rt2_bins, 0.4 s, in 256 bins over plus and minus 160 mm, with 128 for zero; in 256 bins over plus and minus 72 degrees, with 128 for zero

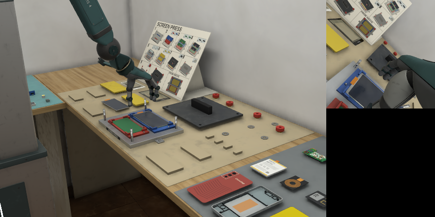R 83 -540 89, 0 -2 -100, 2 -100 2, 75, tips 15 1 125, 21 91 125, 4 91 126. Base. Camera -1089 78 568, 80 -48 -36, -53 -85 -3

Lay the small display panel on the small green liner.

0 143 135 128 128 129 131 68 127 128 128 128 127 128 128 127 128 128 128 128
